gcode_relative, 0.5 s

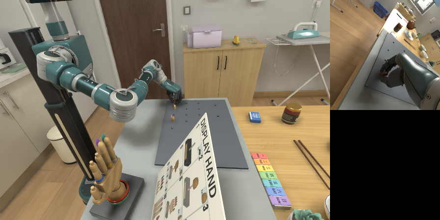R 549 -25 28, 1 -1 -100, 97 -24 1, 8, tips 15 35 124, 24 57 125, 6 59 125, -10 40 60, -21 40 55. Base. Camera 498 -838 513, -1 83 -55, 100 -5 -9

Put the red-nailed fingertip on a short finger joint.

G91 G1 X-5.2 Y-20.6 Z61.5 A0.1 B0.0 C-0.5 S0.0
M100 (ring) 0.1 0.9 -1.4
M100 (little) -0.4 1.1 -2.6
